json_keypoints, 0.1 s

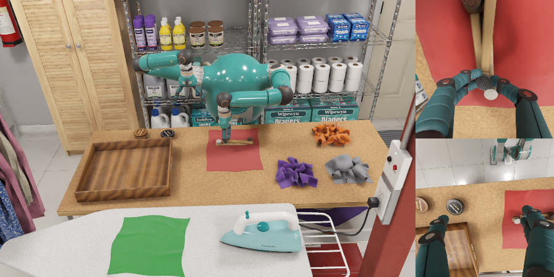R 370 -237 193, 0 0 -100, 0 100 0, 126, tips 0 -75 146, 12 74 147, -12 74 147. L 480 -58 35, -8 2 -100, 99 -14 -8, 16, tips 0 18 145, 12 -13 146, -12 -18 146. Base. Camera 1967 -32 1102, -81 -6 -58, -4 100 -5
{"right": {"points": [369.6, -236.8, 312.9, 369.8, -309.9, 192.9, 369.8, -163.8, 192.9], "thumb": [0.0, -74.9, 145.6], "index": [11.5, 73.6, 146.7], "middle": [-11.5, 73.6, 146.7]}, "left": {"points": [489.3, -60.3, 154.2, 497.6, -60.3, 33.1, 461.7, -55.2, 36.1], "thumb": [0.0, 17.9, 145.1], "index": [11.5, -12.8, 146.3], "middle": [-11.5, -18.3, 146.2]}, "base": [0.0, 0.0, 0.000]}

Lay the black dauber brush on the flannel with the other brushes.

{"right": {"points": [369.9, -236.8, 312.8, 370.1, -309.9, 192.8, 370.0, -163.8, 192.7]}, "left": {"points": [489.5, -59.9, 152.1, 490.3, -58.8, 31.6, 469.1, -55.7, 33.4], "thumb": [0.0, 10.9, 143.1], "index": [11.5, -7.8, 144.3], "middle": [-11.5, -11.3, 144.2]}, "base": [0.0, -0.1, 0.000]}
